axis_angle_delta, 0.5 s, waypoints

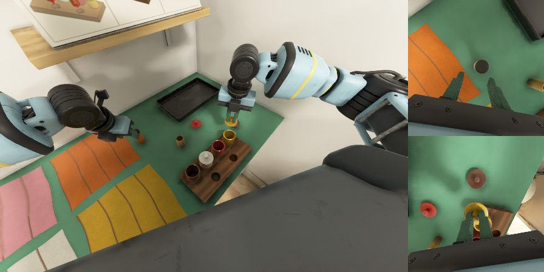R 499 -238 97, 0 0 -100, -58 -82 0, 13. L 558 142 81, 29 -12 -95, -37 -93 0, 49. Base. Head -19 54. Camera 196 -24 480, 55 -19 -81, -32 -95 0

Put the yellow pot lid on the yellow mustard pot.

right position: -2.0 1.0 -0.2; rotation: 0.34 0.93 -0.13 0.4; gripper: 0.8
left position: 0.0 0.0 0.0
base: 0.0 0.0 0.0
